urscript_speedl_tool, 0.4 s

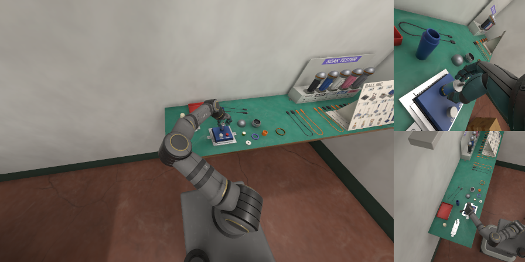R 162 601 537, 0 100 0, 93 0 37, 35, tips 13 15 105, 20 63 105, 5 63 105. Base. Camera 1469, 0 78 63, 100 0 0

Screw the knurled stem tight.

speedl(in_tool([0.002, 0.001, 0.001, 0.00, 0.00, -0.03]), a=5)
rq_move(181)
set_thumb([0.001, 0.019, 0.000])
set_index([0.000, -0.013, 0.000])
set_middle([0.003, -0.012, -0.001])
set_base([0.000, 0.000, 0.000])
